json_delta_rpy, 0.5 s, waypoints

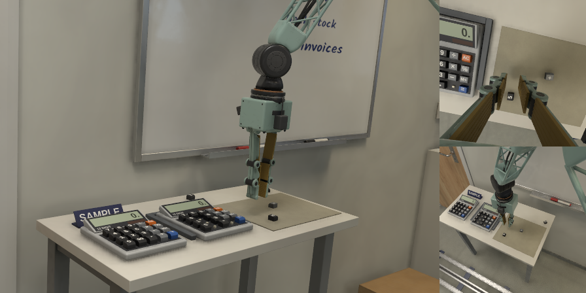R 705 -390 875, 2 0 -100, -100 -8 -2, 28. Base. Camera 1762 560 1248, -68 -71 -19, -73 68 8

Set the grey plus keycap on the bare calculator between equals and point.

{"arm": {"position": {"x": -91.3, "y": -20.5, "z": -26.3}, "rotation": {"roll": 0.3, "pitch": 1.1, "yaw": 2.5}}}
